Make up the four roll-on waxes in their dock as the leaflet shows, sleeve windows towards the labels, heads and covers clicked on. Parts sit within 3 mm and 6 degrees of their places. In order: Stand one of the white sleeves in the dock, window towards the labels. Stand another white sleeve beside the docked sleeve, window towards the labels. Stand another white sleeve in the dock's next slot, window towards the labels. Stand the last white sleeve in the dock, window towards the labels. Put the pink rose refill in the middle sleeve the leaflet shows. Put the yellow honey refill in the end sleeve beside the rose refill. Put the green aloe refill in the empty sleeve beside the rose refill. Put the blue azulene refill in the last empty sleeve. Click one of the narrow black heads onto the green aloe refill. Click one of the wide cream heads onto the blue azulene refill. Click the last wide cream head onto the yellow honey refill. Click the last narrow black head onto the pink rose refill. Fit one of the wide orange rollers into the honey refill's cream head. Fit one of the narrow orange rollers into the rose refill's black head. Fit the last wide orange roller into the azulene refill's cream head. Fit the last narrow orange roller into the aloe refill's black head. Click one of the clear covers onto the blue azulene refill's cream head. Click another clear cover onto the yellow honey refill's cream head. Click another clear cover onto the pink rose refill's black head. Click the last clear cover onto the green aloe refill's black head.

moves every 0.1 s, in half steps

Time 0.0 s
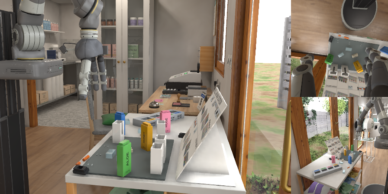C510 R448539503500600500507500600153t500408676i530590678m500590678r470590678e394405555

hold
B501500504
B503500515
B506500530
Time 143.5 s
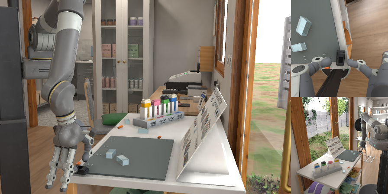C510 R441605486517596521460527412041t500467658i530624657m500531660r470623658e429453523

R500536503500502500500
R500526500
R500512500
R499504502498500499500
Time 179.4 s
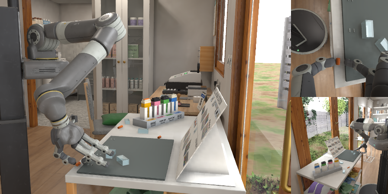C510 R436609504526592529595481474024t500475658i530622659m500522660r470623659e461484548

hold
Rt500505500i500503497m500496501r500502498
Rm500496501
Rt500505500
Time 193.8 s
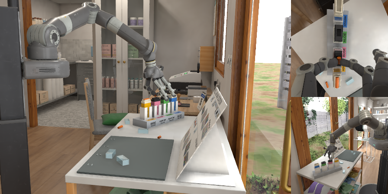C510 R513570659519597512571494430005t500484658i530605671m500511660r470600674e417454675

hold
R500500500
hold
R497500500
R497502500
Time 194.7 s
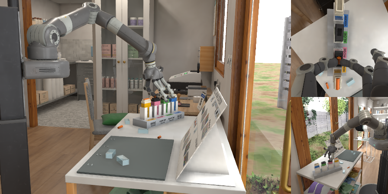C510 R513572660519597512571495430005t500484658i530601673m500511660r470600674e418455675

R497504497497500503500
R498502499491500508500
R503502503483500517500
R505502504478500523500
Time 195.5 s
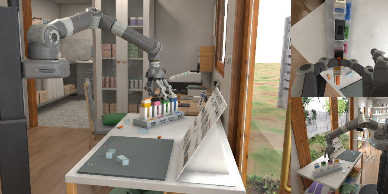C510 R513573659506600498572494431005t500484658i530601673m500511660r470600674e421462677

Rm500497499
Rt500501500m500499500
Rt500499500m500501500
Rt500497500m500502500
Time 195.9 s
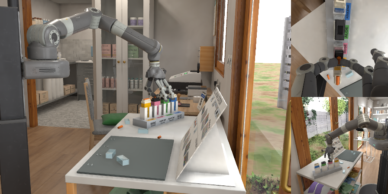C510 R513573659506600498572494431005t500483658i530601673m500512660r470600674e421462677

Rt500496500m500504500
Rt500494500i500507496m500507500r500507496
Ri500515491r500515491
Rt500497500i500516490r500518488
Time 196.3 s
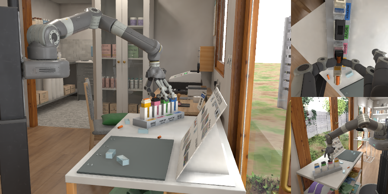C510 R513573659506600498572494431016t500478658i530607670m500517660r470606670e421462677

Rt500499500i500515489m500502500r500515489
Ri500510492r500511492
Rt500499500i500507494m500503500r500507495
R500496500t500499500r500504497
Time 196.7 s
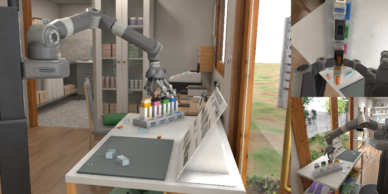C510 R513573659506600498572494431019t500477658i530622659m500520660r470623658e421462677

R500494500i500502498r500501499
R498488499
R498484499
R500488500r500503497
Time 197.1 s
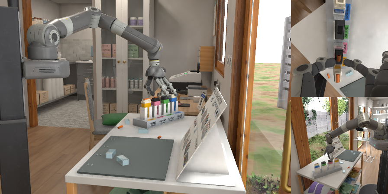C510 R512570659506600498572494431022t500477658i530624657m500522660r470622659e420460676

hold
hold
hold
R490478494t500498500m500501500
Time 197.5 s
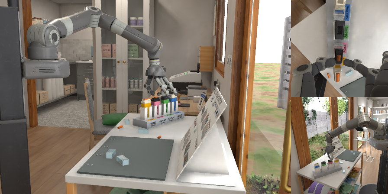C510 R512570659506600498572494431022t500477658i530624657m500522660r470622659e420460676

R475462484500498500500
R442472463500496500500e456458502
R409496446497494500500e442460506
R397518439497494500500e444462504
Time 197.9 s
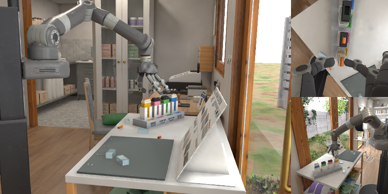C510 R497566650507600498574494433025t500475658i530624657m500523660r470622659e411451676

R396532437497494500500e452470504
R400546438496492502500e466482503
R405558442496492502500e479494503
R414572447496494502500e495512509
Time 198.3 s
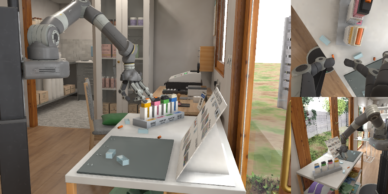C510 R476577637507600497578492438025t500475658i530624657m500523660r470622659e403446677

R424584453497494500500e510530513
R442598463497494500500e523554519
R458604475497494500500e527576523
R476588485
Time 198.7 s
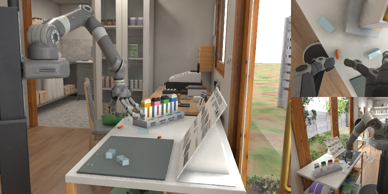C510 R464598630507600495581491442025t500475658i530624657m500523660r470622659e407458681

R490560494
R497530497500500500500
hold
hold
hold
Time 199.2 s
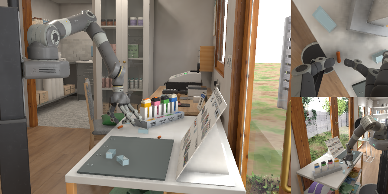C510 R464604630507600495581491442025t500475658i530624657m500523660r470622659e410465682

R500512500
R501524498
R501526498
R501522498
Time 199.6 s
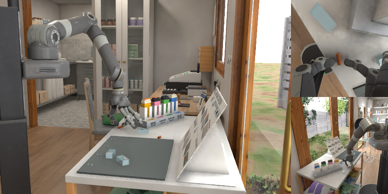C510 R464608629507600495581491442025t500475658i530624657m500523660r470622659e411469683

R501514498
hold
hold
Rt500505501m500495500r500502498
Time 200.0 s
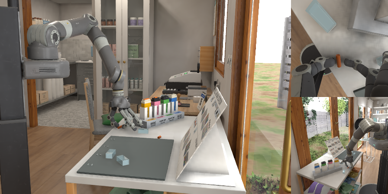C510 R464610629507600495581491442025t500475657i530624657m500523660r470622659e412470683

hold
Rt500505500m500495500
Rt500504500m500495500
Rt500503500m500495500
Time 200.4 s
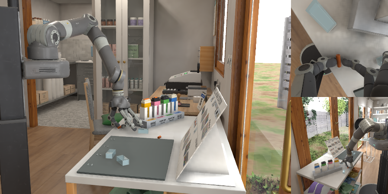C510 R464610629507600495581491442013t500480658i530624657m500516660r470621660e412470683

Rt500503500m500495500
Rt500504500m500495500
Rt500504500m500495500
Rt500500499m500499499
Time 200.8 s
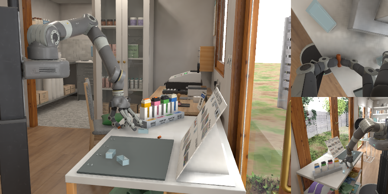C510 R464610629507600495581491442006t500483659i530624657m500512661r470621660e412470683

Rt500501498i500497502m500496497r500502499
Ri500493506m500495496r500497502
Rt500503498i500492506m500494497r500494505
Ri500492506r500492506
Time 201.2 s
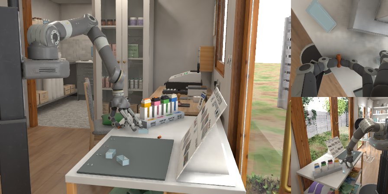C510 R464610629507600495581491442005t500483657i530617663m500511659r470618662e412470683

Ri500492506m500496499r500492506
R500494500i500492505r500493505
R500486500i500492505r500493505
R500476500t500503499i500492505r500493504
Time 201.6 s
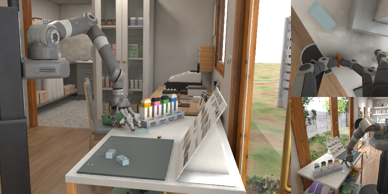C510 R464608629507600495581491442005t500483657i530608669m500511660r470609669e412469683

R500468500
R500462500i500494503m500495498
R498462499t500503499i500495503r500496502
R500476500r500495503
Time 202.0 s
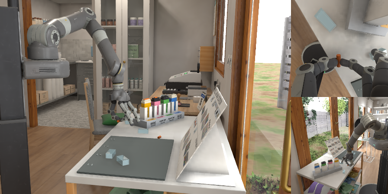C510 R464600629507600495581491442005t500483658i530601673m500511660r470604672e409461682

hold
hold
hold
hold
R502478501500502500500
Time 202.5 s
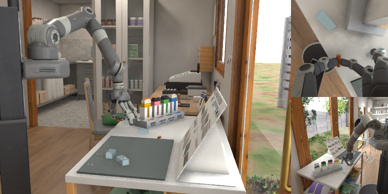C510 R464600629507600495581491442005t500483658i530600674m500511660r470600674e409461681

R506452502e484460491
R515430510501502498500e476444485
R526420519503502500500e470438482
R538422530503504500500
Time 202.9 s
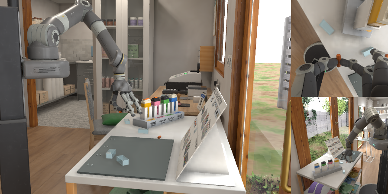C510 R467586632508600496580491440005t500483658i530600674m500511660r470600674e404449678

R550432537503506500500
R559444545503506500500
R565454550503506500500
R570464554e506512505
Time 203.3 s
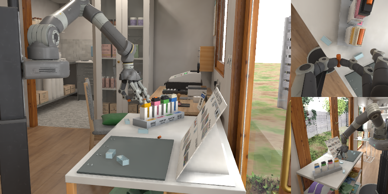C510 R479573641508600498577492436005t500483658i530600674m500511660r470600674e402444676

R572470554501504498500e515522507
R573478557503506500500e523524507
R574482558504506498500e529526503
R574488555504506498500e531530503
